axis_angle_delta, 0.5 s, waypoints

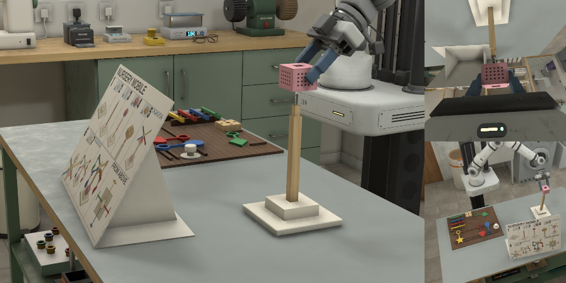R 554 464 1099, 70 -6 -71, 9 100 0, 54. Base. Camera 1359 1547 1338, -47 -84 -27, -87 49 1

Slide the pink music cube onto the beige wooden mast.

position: 0.0 -0.2 -4.5; rotation: 0.05 0.04 -1.00 0.5; gripper: 4.2
base: 0.0 0.0 0.0
